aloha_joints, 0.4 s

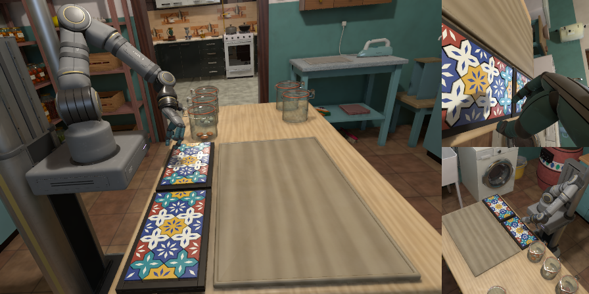R joints -110 33 -78 139 -15 50 78, 300 27 871, -32 -35 -88, 70 -72 3, 23, tips 13 15 105, 13 63 105, 5 36 62. Torso joints 506. Base. Camera 491 -727 1223, -4 90 -44, 100 1 -8
[-1.928, 0.584, -1.365, 2.419, -0.262, 0.878, 1.356, 0.28, 0.013, 0.015, 0.105, 0.013, 0.063, 0.105, 0.005, 0.036, 0.062, 0.506, 0.000, 0.000, 0.000]

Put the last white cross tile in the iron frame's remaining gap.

[-2.238, 0.422, -1.511, 2.349, -0.333, 1.167, 1.482, 0.29, 0.013, 0.015, 0.105, 0.013, 0.063, 0.105, 0.005, 0.036, 0.062, 0.507, 0.000, 0.000, 0.000]
